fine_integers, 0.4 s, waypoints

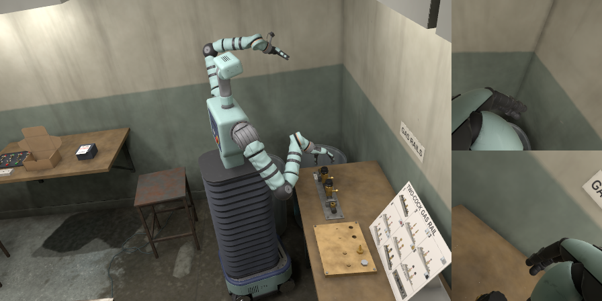R 421 -223 156, 21 -4 -98, 88 -43 21, 72, tips 13 -3 105, 16 85 106, 4 78 106. L 426 238 597, 65 -54 -53, -41 -84 36, 81, tips 13 10 103, 18 -89 104, 3 -89 105. Base. Camera -292 -1665 1287, 12 84 -53, 96 -24 -16
42079,-22327,15595,25259,15885,2426,7219,1335,-345,10513,1594,8461,10554,426,7806,10594,42642,23771,59743,23491,-3075,11056,8060,1268,1026,10333,1784,-8897,10428,339,-8946,10526,0,0,0

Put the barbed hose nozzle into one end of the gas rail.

42070,-22754,15684,25294,15831,2415,7618,1266,-224,10465,1790,8367,10534,359,8074,10520,42659,23760,59728,23494,-3079,11060,8060,1267,1025,10334,1784,-8896,10429,339,-8945,10527,0,-4,-1
